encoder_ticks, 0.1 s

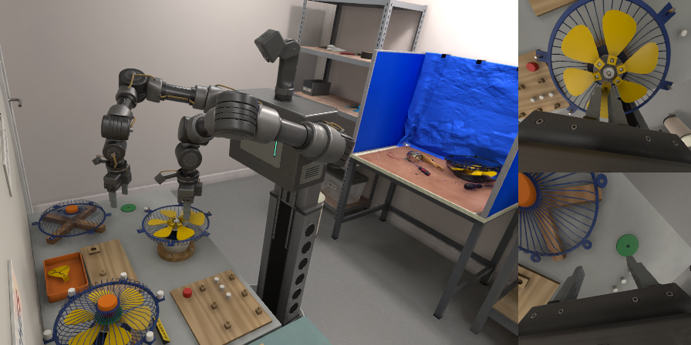R joints 102 33 -121 98 -71 7 20, 523 -310 88, -5 -10 -99, -73 -67 10, 76. L joints 111 -4 -113 109 -60 13 -16, 420 -6 148, 0 0 -100, -60 -80 0, 13. Torso joints 779. Base. Camera 927 823 768, -63 -65 -42, -75 66 11
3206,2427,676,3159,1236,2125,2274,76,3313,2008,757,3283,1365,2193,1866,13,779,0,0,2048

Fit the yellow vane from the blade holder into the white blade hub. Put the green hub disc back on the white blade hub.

3212,2528,679,3242,1258,2098,2535,76,3315,2007,758,3283,1364,2194,1867,0,778,0,0,2048
